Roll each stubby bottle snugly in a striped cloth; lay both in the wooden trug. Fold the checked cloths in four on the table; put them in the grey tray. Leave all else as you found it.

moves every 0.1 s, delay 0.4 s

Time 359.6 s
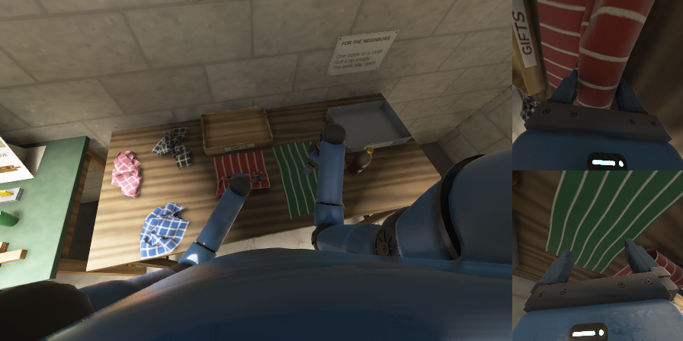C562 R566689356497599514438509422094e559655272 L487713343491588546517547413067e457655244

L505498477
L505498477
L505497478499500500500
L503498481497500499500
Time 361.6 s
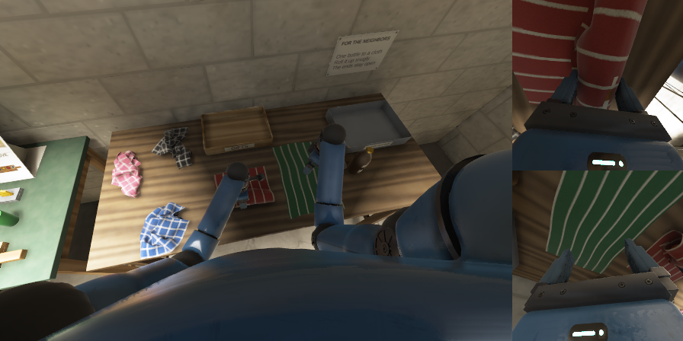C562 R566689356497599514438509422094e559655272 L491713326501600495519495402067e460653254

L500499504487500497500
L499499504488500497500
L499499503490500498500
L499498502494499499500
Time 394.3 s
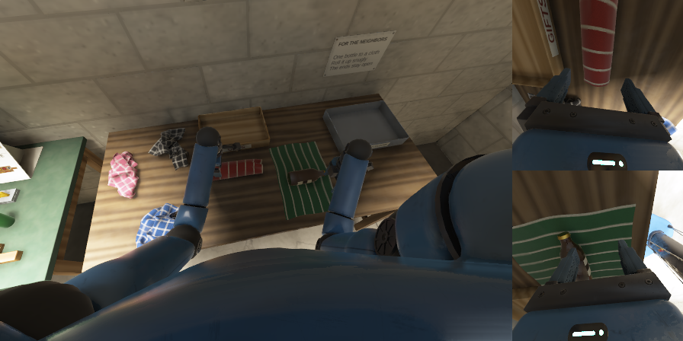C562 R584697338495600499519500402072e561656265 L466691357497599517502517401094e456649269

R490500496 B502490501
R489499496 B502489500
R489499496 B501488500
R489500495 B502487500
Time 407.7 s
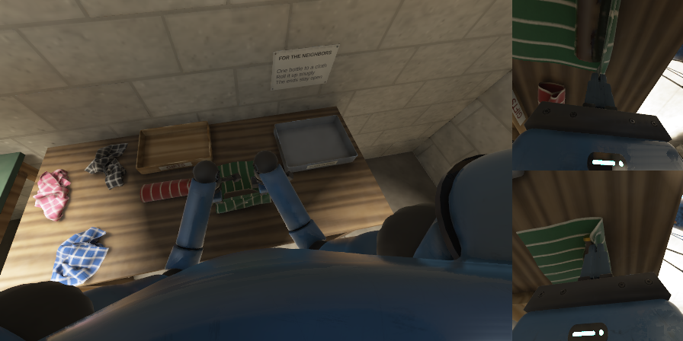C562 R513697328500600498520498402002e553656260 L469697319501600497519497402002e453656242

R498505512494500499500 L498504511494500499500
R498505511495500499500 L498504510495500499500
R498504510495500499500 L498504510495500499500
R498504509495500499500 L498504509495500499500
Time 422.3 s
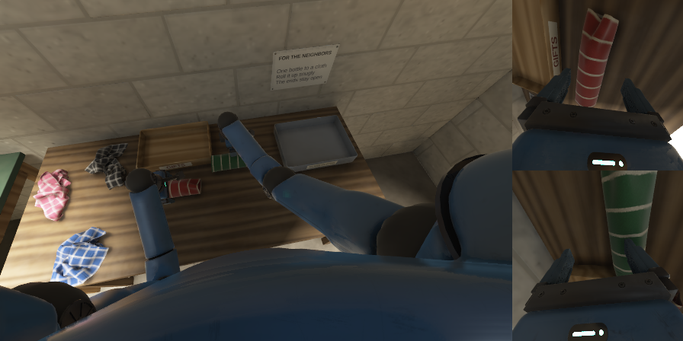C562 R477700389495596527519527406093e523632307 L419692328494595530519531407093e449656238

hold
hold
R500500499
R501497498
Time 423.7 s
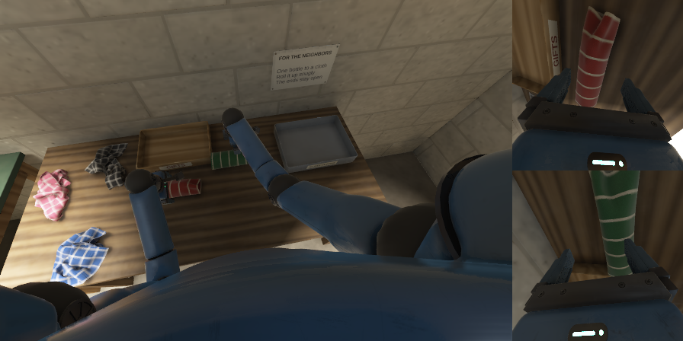C562 R484693386495596528519528406093e529638301 L418693328494595531519532407093e449656238

R538499482501500500500 L495505502502500501500
R538499482 L495504502502500500500
R538499482501500500500 L495504502502500500500
R538499482 L494504502502500501500
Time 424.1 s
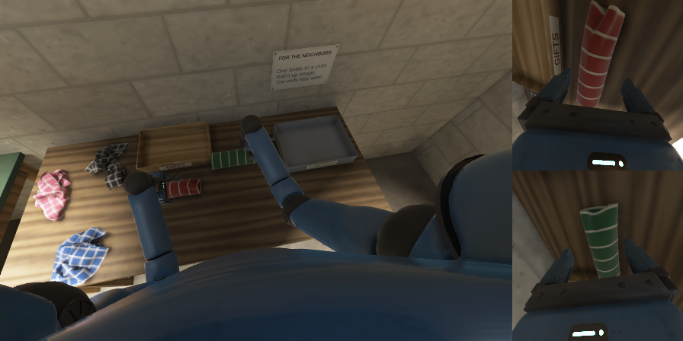C562 R500692378494595529519530406093e539647290 L416695330493594534518534408093e449656237

R538499482501500500500 L494505502
R537499483502500500500 L495504502502500500500
R533500485 L496503502502500500500
R529500486 L496503501
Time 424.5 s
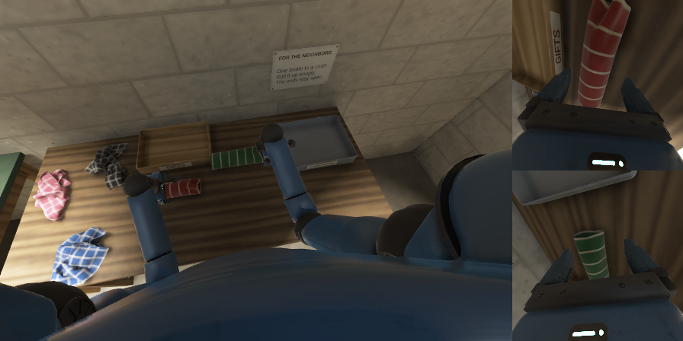C562 R518692370493595531519532407093e548653279 L413697331493593537518537409093e449656237

R521499490500501500500 L497502501501500500500
R512499495 L498501501
R505500498 L499501500
hold
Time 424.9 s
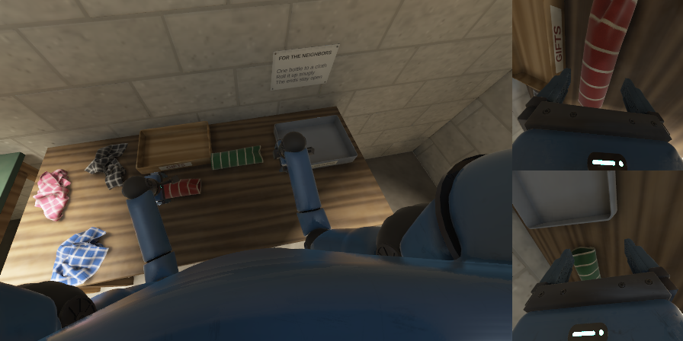C562 R534691363493594533519534408093e554655268 L411699331492592539518540410093e449656237

L500500500
hold
hold
L500499500
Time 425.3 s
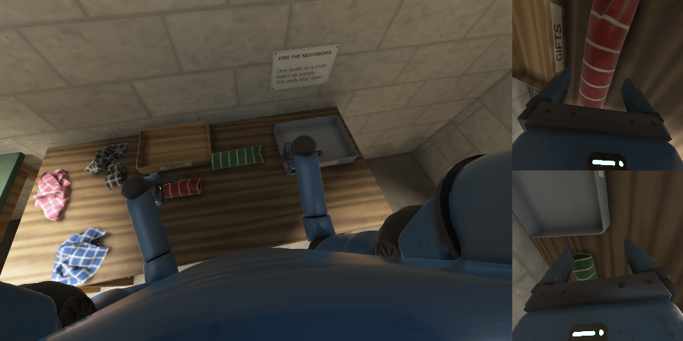C562 R540691360493594533518534408093e555656264 L410700332492591540518540410093e449656237

R500499500e500504500 Le500505500
Re500509502 L500499500e500509500
Re500511503 Le500512501
Re500513504 Le499513502
Re499515505 Le499515503
Re499517506 L500499500e499517503
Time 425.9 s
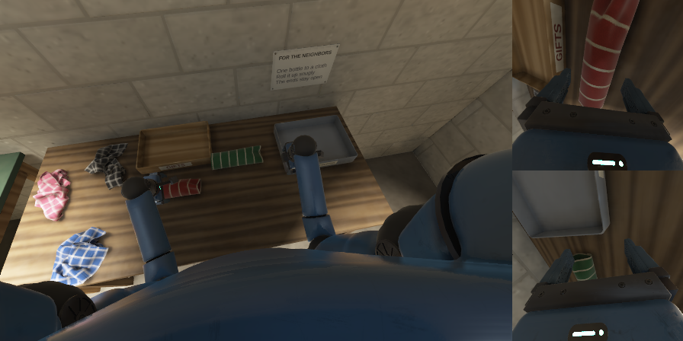C562 R540691360493594533518534408093e555656264 L410699332492591540518540410093e449656237

Re499518507 Le498519504
R500499500e499519508 Le498520505
Re499519508 Le498520505
Re499518509 Le497519506
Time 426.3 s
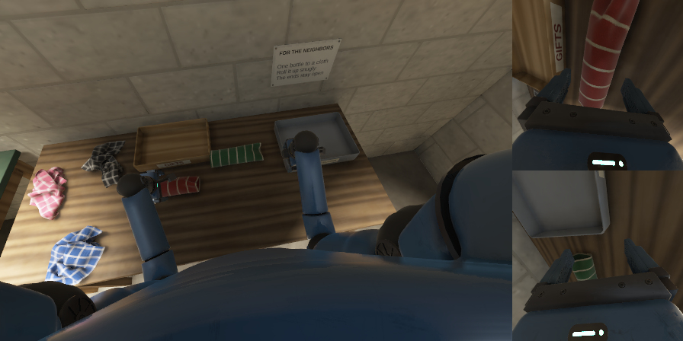C562 R540685360493594533518534408093e555656266 L410693332492591540518540410093e449656238

Re499518509 Le497519506
Re499518510 Le497519506
Re499517510 L500500500e497518507
R500500500e499515509 Le497516507
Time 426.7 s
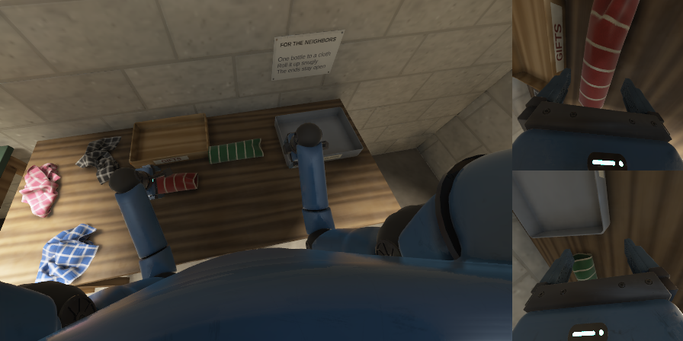C562 R540676360493594533518534408093e555655269 L410684332492591540518540410093e448656240

Re499513507 L500500500e497514506
Re499510506 Le498511504
Re499507504 L500500500e499508503
Le499505502
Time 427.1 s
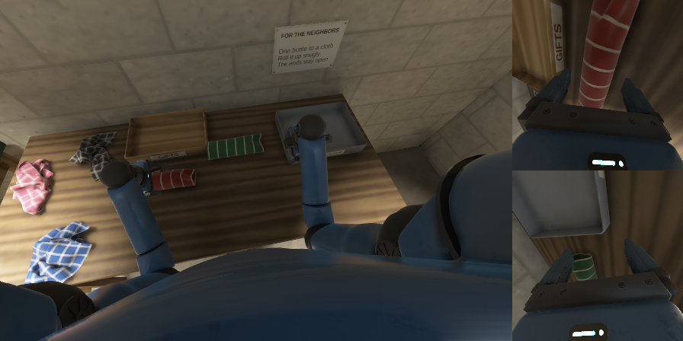C562 R540667360493594533518534408093e554654274 L410676332492591540518541410093e446656243

hold
hold
hold
L500503501
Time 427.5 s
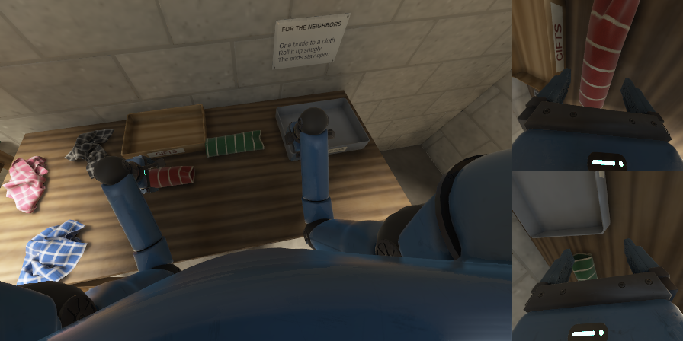C562 R540662360493594533518534408093e554654277 L410671332492591540518540410093e445655245

L500506502
L499511504
L498516506500500501497
L498519508
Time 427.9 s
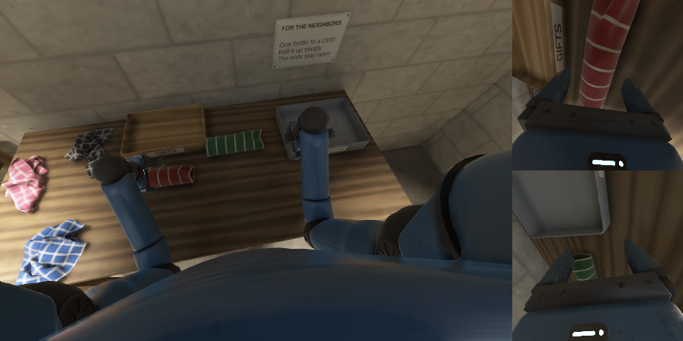C562 R540661360493594533518534408093e553653277 L410670332492591540518540410093e445655246

L498520508501500500500
L498519508
L499517507
L499511505
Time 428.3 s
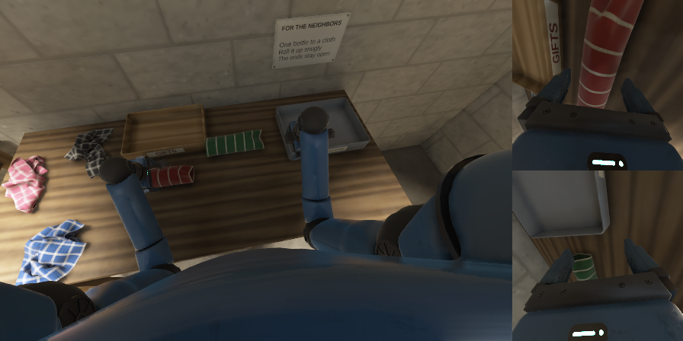C562 R540661360493594533518534408093e554653277 L410676334492591539517540410093e445655245

L499506502
L500503501
hold
hold
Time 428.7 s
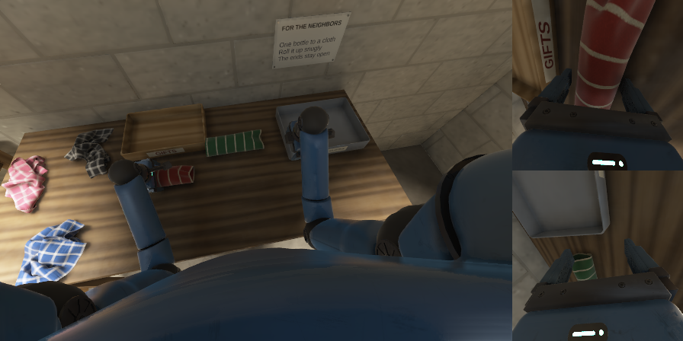C562 R540661360493594533518534408093e554653277 L409684337492591540518541410090e445656245

L500500500500500500492
hold
hold
L500500500500500500492
hold
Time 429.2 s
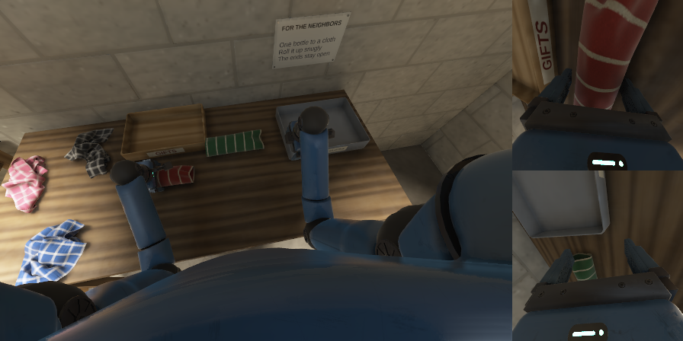C562 R540661360493594533518534408093e554653277 L409685338492591540517541410090e445656245

L500499500500500500492
hold
L500500500500500500492
hold
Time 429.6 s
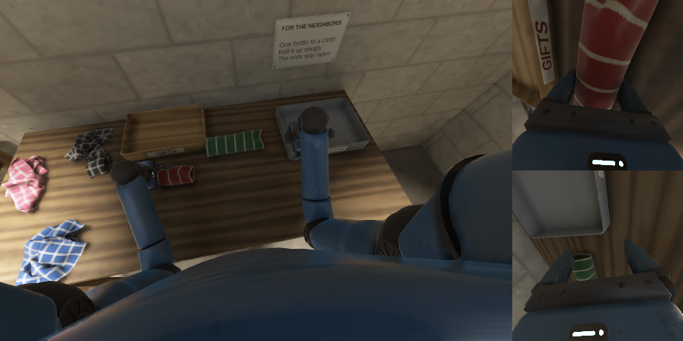C562 R540661360493594533518534408093e554653277 L409685338492591540517541410074e445655245

hold
hold
hold
L500498500
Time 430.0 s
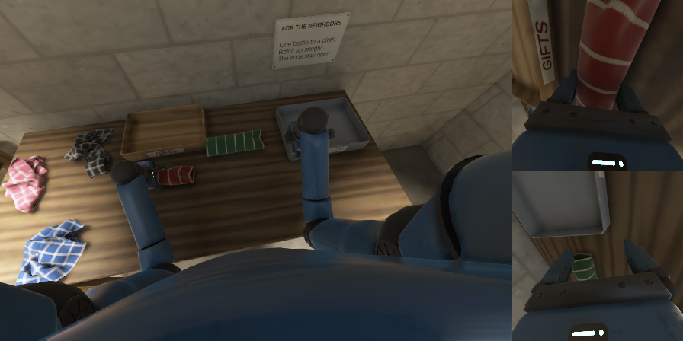C562 R540661360493594533518534408093e554653277 L409685338492591540517541410067e445655245

L500495500
L500489501
L500483502
R501500499 L500479504
L501475506501500500500
L500474510
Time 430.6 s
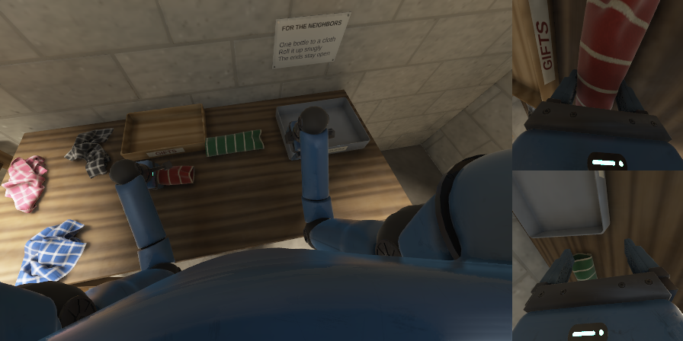C562 R540661360493594533518534408093e554653277 L409684338492591540517540410067e445655245

L499475514502500500500
L499475518502500501500
L499476521502500501500
L498481525502500500500
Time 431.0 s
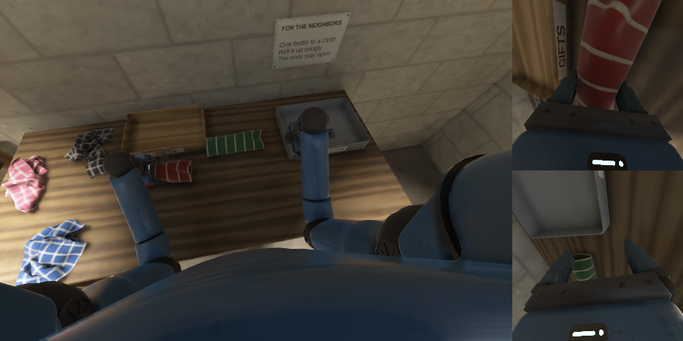C562 R540661360493594533518534408093e554654277 L409675340492591540517541411067e444655249

L497486529502500500500
L496491534503500501500
L496495537503500501500
L496497538503500500500
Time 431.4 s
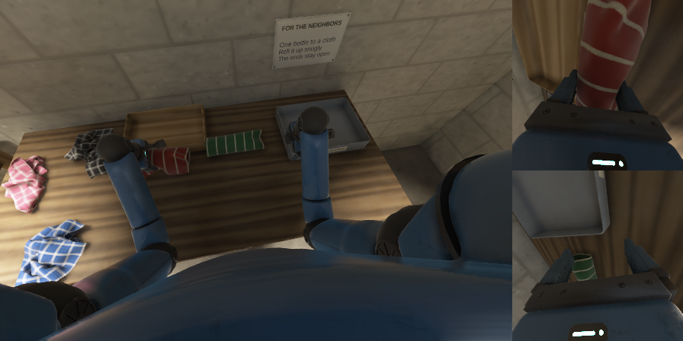C562 R540661360493594533518534408093e554654277 L408666349491590542517543412067e441652258

L496497539503500500500
L495497539
L495497538502500501500
L496498536503500501500
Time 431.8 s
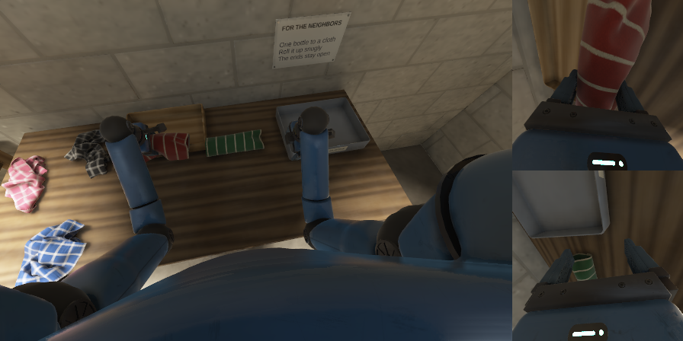C562 R540661360493594533518534408093e554654277 L406663365491589545517546413067e437647270

L496500534
L496503530502500500500
L497506527
L497508524
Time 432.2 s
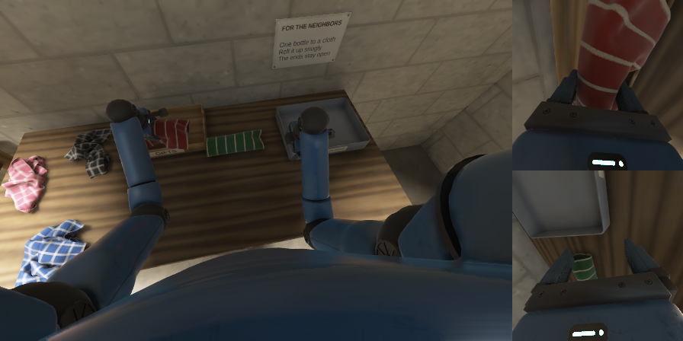C562 R540661360493594533518534408093e554654277 L404663382490587548517548414067e434640282

L496508522
L496509522
L497509521
L498508519
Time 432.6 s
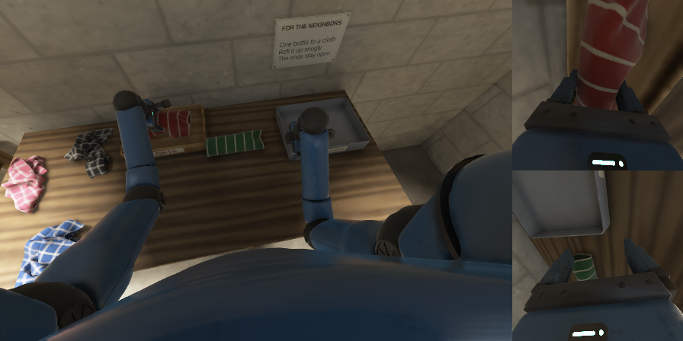C562 R540661360493594533518534408093e554653277 L402666396490587549517550415067e432632291

L498506516
L499503511
L499500506
hold
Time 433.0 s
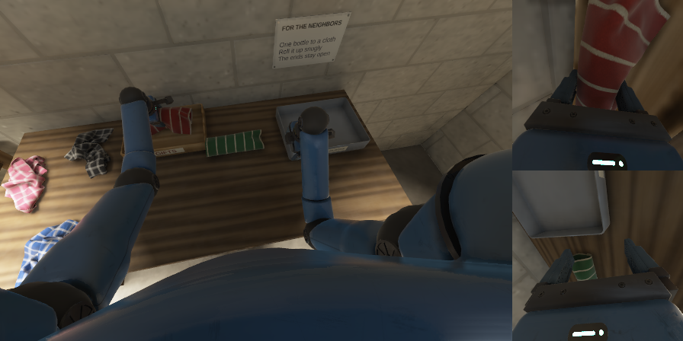C562 R540661360493594533518534408093e554653276 L400672406490587549517550415067e430623300

hold
hold
L501498499
hold
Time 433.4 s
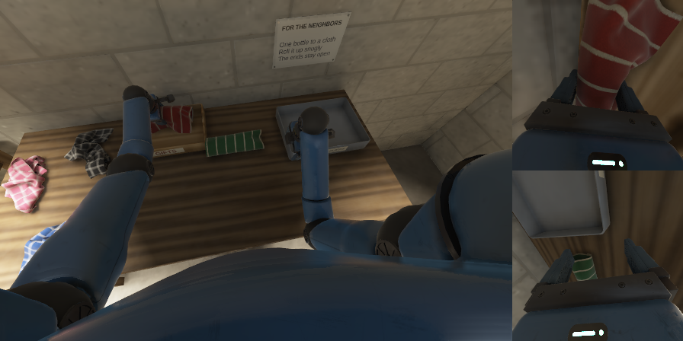C562 R540662360493594533518534408093e554653276 L400674411490587549517550415067e429615305

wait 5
L500495501
L500492502501500500500
L500488504502500501500
L500486505503500501500
L499484508504500501500
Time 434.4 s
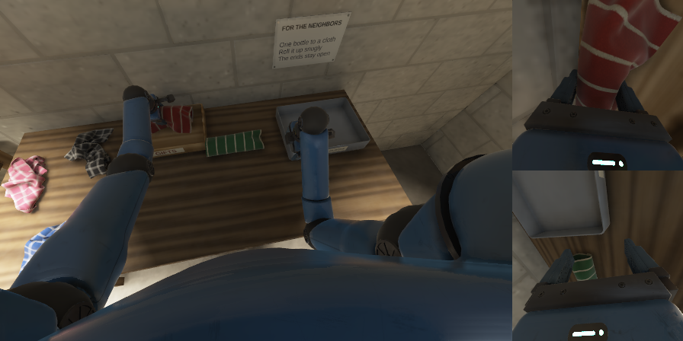C562 R540661360493594533518534408093e554654277 L400674411490586549517550415067e429615305

L498485510504500500500
L498488511503500500500
L498491511503500501500
L499495508
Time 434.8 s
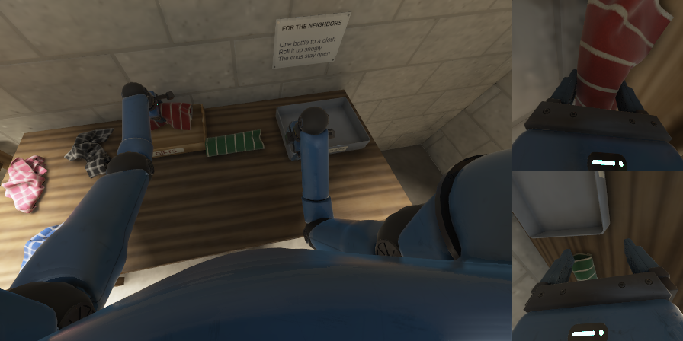C562 R540661360493594533518534408093e554653276 L400670412490585551516552416067e429614306

L499498505502500500500
L500500502
L500502499500500500500
L501504496
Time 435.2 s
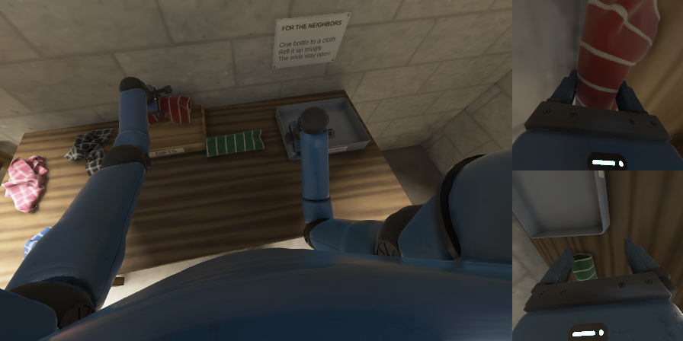C562 R540661360493594533518534408093e554654276 L399666417489583555516556419067e428609309

L501507494499500500500
L501509493498500500500
L501508493
L502509492498500499500
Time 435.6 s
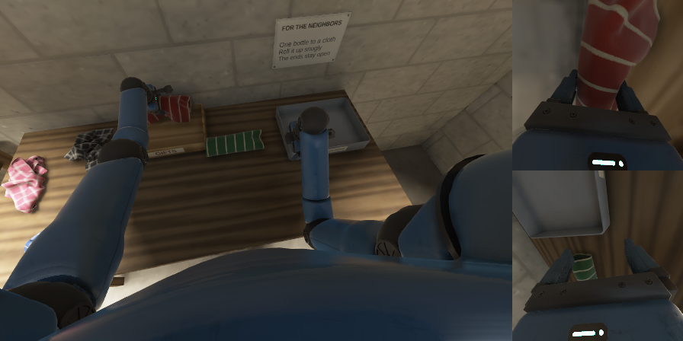C562 R540661360493594533518534408093e554653277 L398667419489582556516557420067e428606310

L502509490498500499500
L502507489498500500500
L503508488
L503507489499500500500
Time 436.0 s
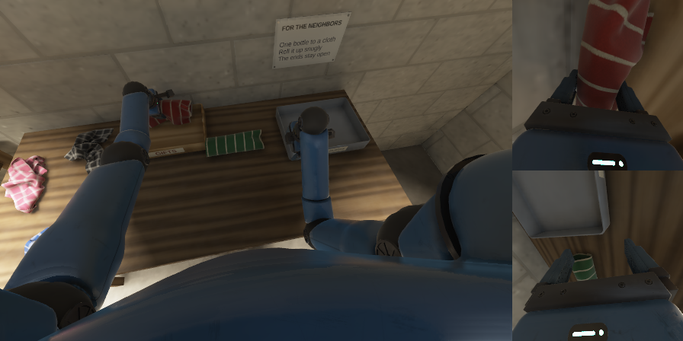C562 R540662360493594533518534408093e554654276 L399671416489583554516555418067e428609309

L503508488498500499500
L502507488498500499500
L502506488
L502505490499500500500
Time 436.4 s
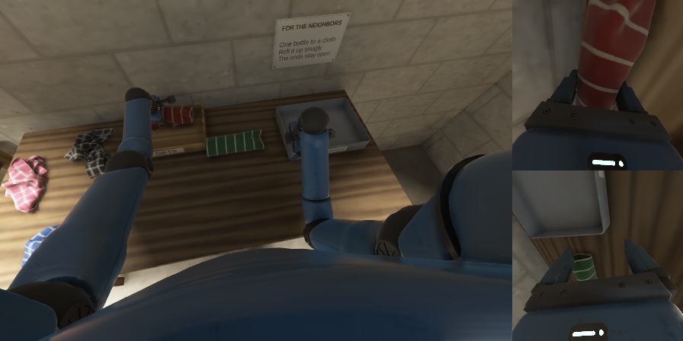C562 R540661360493594533518534408093e554654276 L400676412489585552516553416067e429614306

L502504491498500500500
L502503493
L501502495499500500500
L501501497499500500500
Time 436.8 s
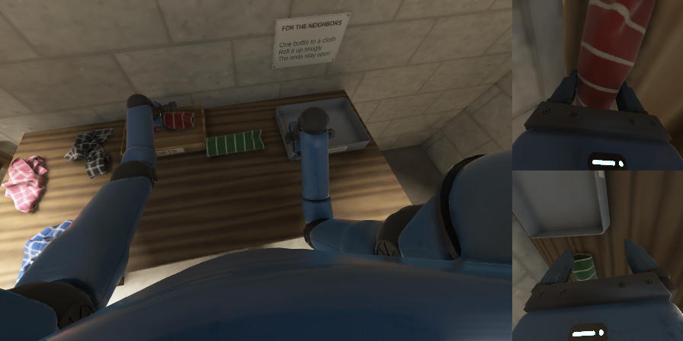C562 R540662360493594533518534408093e554653276 L400680407490587549517550415067e430620302

hold
L500501499499500500500
L500501499
hold
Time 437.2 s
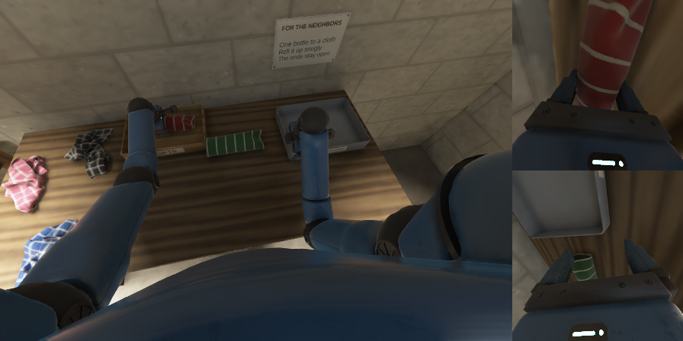C562 R540661360493594533518534408093e554654277 L401682404490588547517548414067e430622300

hold
hold
hold
L500500499
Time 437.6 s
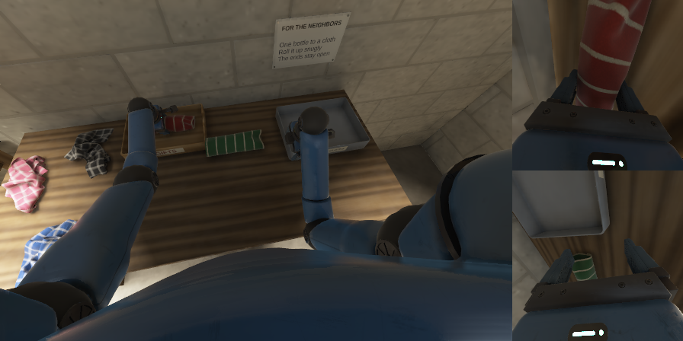C562 R540661360493594533518534408093e554654277 L401683404490588547517548414067e430621301

L500499499
L500499500499500500510
L500499501500500500503
L500498501500500500509
L500497502
L500497502500500500506
L500499502
L499498502500500500503
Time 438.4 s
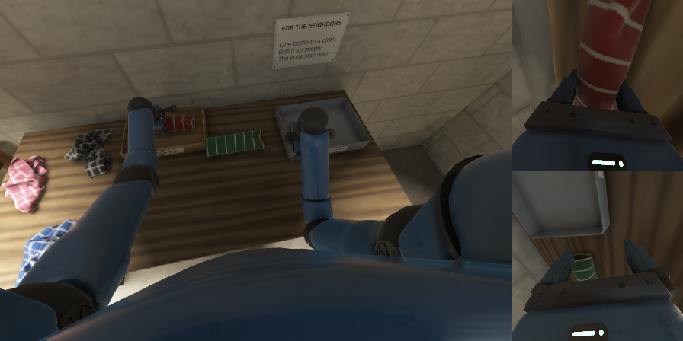C562 R540661360493594533518534408093e554654277 L401682404491588546517547414067e430621301

L499496502
L499496503
L500495503
L500494503
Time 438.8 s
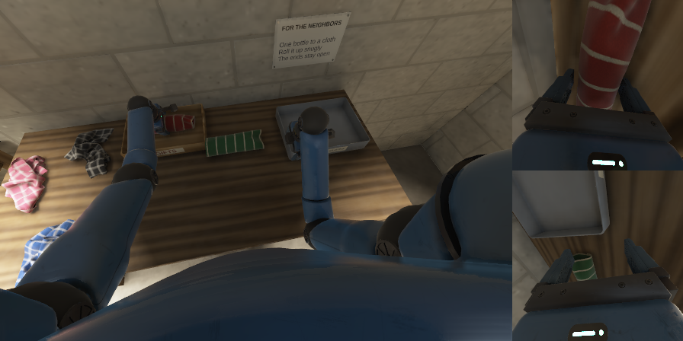C562 R540661360493594533518534408093e554654277 L401682405491588546517547413083e430620302

L499494503
L499494502
L500492500
L501489497500500500503
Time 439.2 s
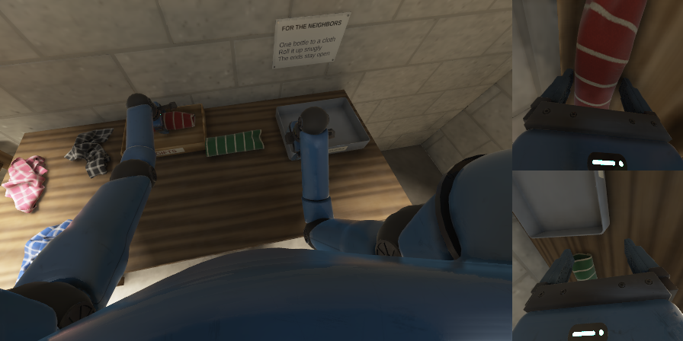C562 R540661360493594533518534408093e554654277 L401680406491588546517547413085e429618303

L502487494
L504486491500500500504
L507486488
L514486486
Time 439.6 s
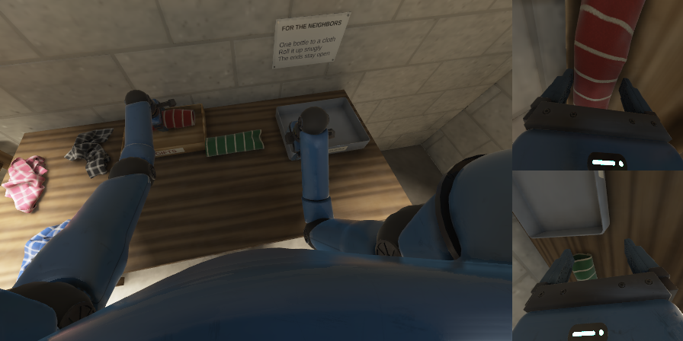C562 R540661360493594533518534408093e554654277 L400677407491588546517547414085e429617304

L522487485499500500500
L529489484
L535489483499500500500
L537489482498500500500
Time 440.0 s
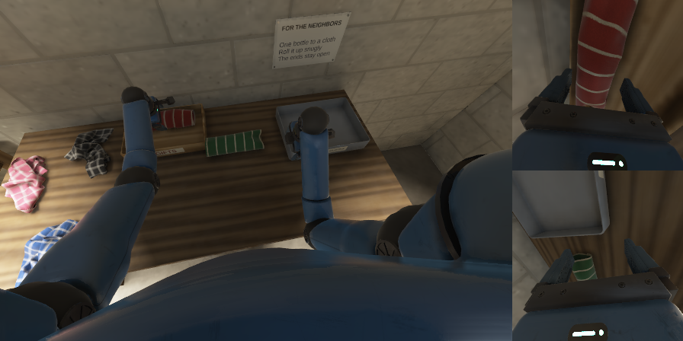C562 R540661360493594533518534408093e554654277 L402671404491588546517547414089e431623300

L538490482
L539492482499500499500
L539494482499500499500
L539497483498500500500
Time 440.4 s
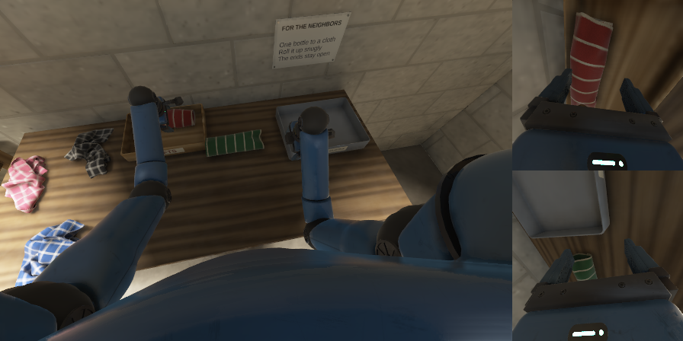C562 R540661360493594533518534408093e554654277 L415666396490589545517546413089e437631293

L540501485
L540503486
L540505485499500499500
L541506485
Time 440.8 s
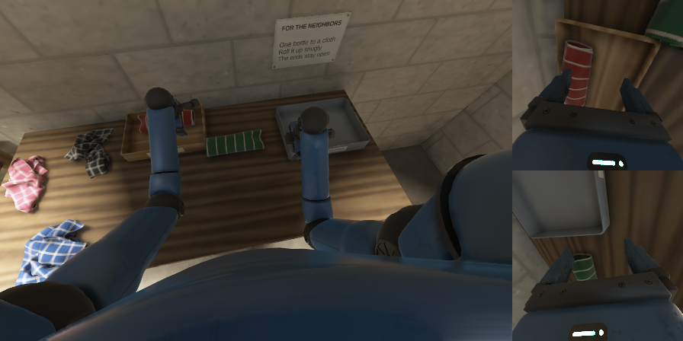C562 R540661360493594533518534408093e554654277 L432662388491589544517545412089e445637288

L540506486499500500500
L540506486
L540506486499501499500
L538506486499501499500
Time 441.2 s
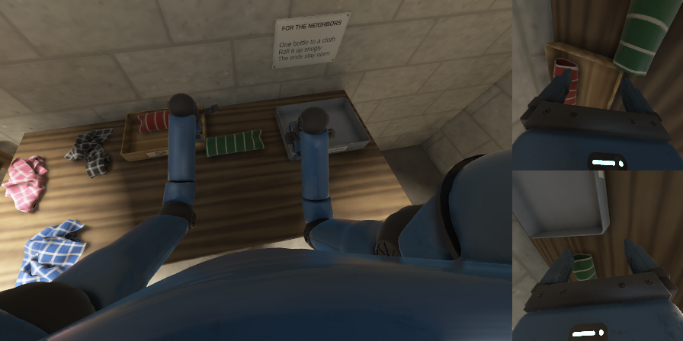C562 R540661360493594533518534408093e553654277 L450663382491590542517543412089e453641283

L534505488499500500500
L527503491
L518502493
L510501496
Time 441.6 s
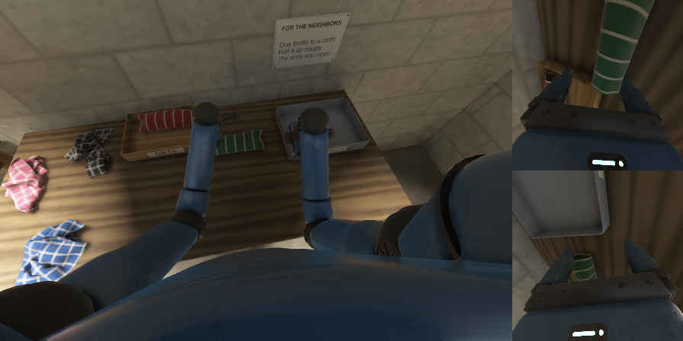C562 R540661360493594533518534408093e554654277 L468666375492591541517542411089e460644278

L504501499
L501500500
hold
hold
